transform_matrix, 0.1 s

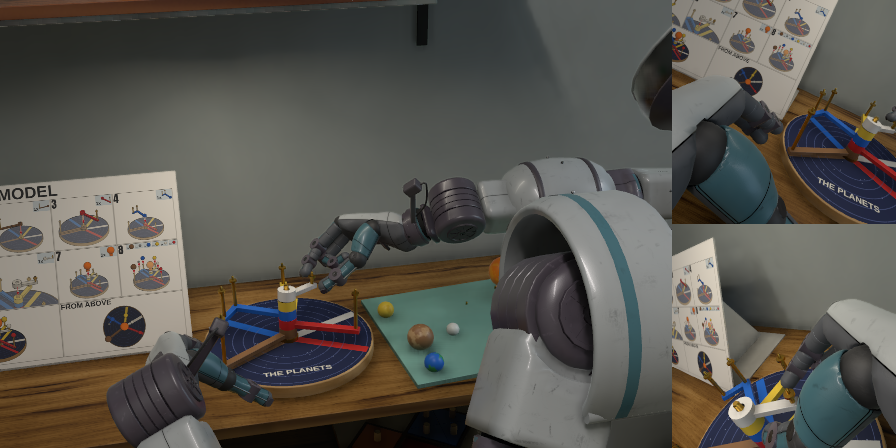R 646 361 120, -28 77 -57, 94 34 0, 23, tips 21 28 153, 22 88 154, 9 54 93. L 416 534 103, 47 -63 -62, -82 -57 -6, 119, tips 21 14 152, 30 -130 154, 6 -130 154. Base. Camera -573 572 757, 90 -18 -40, -20 -98 -2
right matrix: -0.191 0.941 -0.280 0.646 0.542 0.339 0.769 0.361 0.818 -0.005 -0.575 0.120; gripper: 0.023; thumb: 0.021 0.028 0.153; index: 0.022 0.088 0.154; middle: 0.009 0.054 0.093
left matrix: 0.313 -0.823 0.475 0.416 -0.534 -0.566 -0.628 0.534 0.785 -0.057 -0.616 0.103; gripper: 0.119; thumb: 0.021 0.014 0.152; index: 0.030 -0.130 0.154; middle: 0.006 -0.130 0.154
base: 0.000 0.000 0.000

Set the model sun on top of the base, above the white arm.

right matrix: -0.200 0.939 -0.279 0.649 0.550 0.344 0.761 0.357 0.810 -0.001 -0.586 0.127; middle: 0.009 0.055 0.093
left thumb: 0.021 0.013 0.152
